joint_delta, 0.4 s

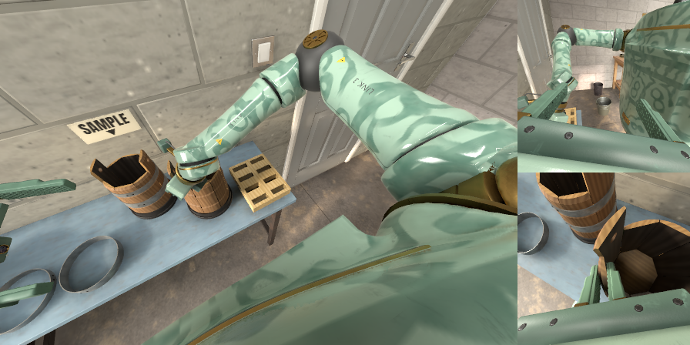R joints 100 16 -118 109 -145 58 60, 461 25 186, 43 33 -84, 61 -79 0, 12. L joints 23 61 -15 126 -56 80 -99, 293 151 417, -27 -96 -7, -94 28 -19, 110. Torso joints 398. Base. Head -30 53. Camera 110 -36 626, 52 -30 -80, -50 -87 0

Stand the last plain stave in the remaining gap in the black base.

R486497494492483498507496 L500500499500500500499500 B500500500
